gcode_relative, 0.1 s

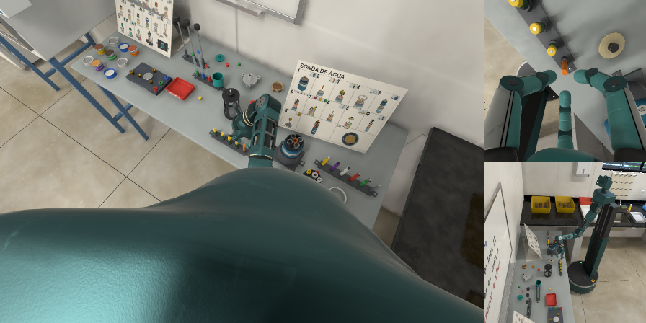R 501 110 926, 0 0 -100, 15 -99 0, 29, tips 0 -23 152, 20 11 153, -20 11 152. Base. Head 15 67. Camera 87 15 1688, 38 10 -92, 25 -97 0

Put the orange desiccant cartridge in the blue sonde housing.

G91 G1 X-0.2 Y0.3 Z-2.5 A0.0 B0.0 C0.0 S27.8
M100 (index) -1.3 -1.2 -0.6
M100 (middle) 1.3 -1.2 -0.6
